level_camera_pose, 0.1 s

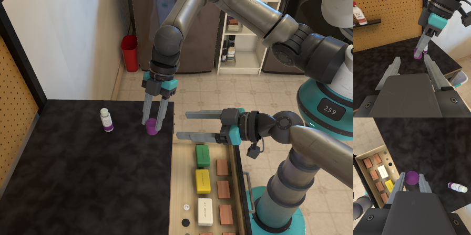R -66 582 503, -21 92 -33, -86 -1 50, 31. L 26 525 447, -88 34 32, 33 -2 94, 58. Camera 949, 0 74 67, 100 0 0
R484646376479592467414499550031 L506631362412534532533498594058

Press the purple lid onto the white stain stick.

R488636371483592465409499541000 L506631362411532533535499594058
